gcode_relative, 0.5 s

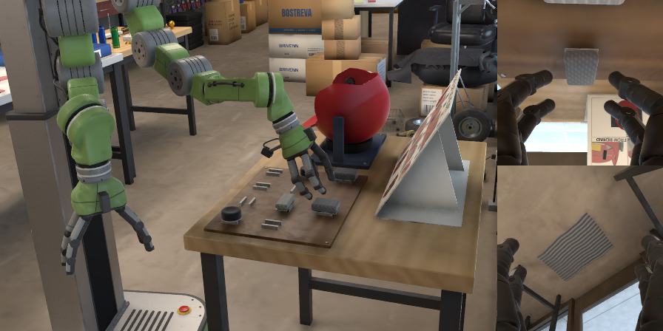R 260 -550 95, 0 0 -100, 78 63 0, 126, tips 18 -74 147, 18 74 147, -18 74 147, -18 -74 147. L 619 -164 72, 46 -9 -88, 19 98 0, 59, tips 19 38 147, 18 -38 147, -18 -37 147, -18 37 147. Base. Camera 730 -1446 629, -20 91 -36, 98 19 -6

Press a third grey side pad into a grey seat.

T2 G91 G1 X24.2 Y-4.1 Z-26.8 A0.0 B0.0 C0.0 S35.0
T2 M100 (thumb) 0.0 -15.1 -3.0
T2 M100 (index) 0.0 21.2 -3.9
T2 M100 (middle) 0.0 20.4 -3.9
T2 M100 (ring) 0.0 -20.4 -3.9
